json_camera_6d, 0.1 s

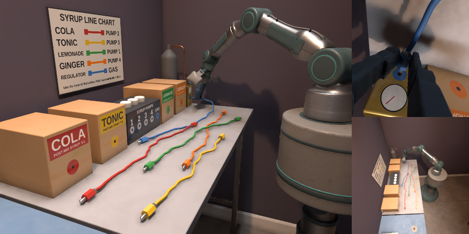R 127 -116 1545, -28 88 38, -39 26 -88, 19. Base. Camera 382, 0 -96 -28
{"arm": {"position": [0.127, -0.116, 1.545], "rotation": [0.879, 0.395, -0.267, -0.387, 0.263, -0.884], "gripper": 0.019}, "base": [0.000, 0.000, 0.000]}

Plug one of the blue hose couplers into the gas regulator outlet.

{"arm": {"position": [0.123, -0.116, 1.547], "rotation": [0.879, 0.395, -0.265, -0.385, 0.263, -0.885], "gripper": 0.000}, "base": [0.000, 0.000, 0.000]}
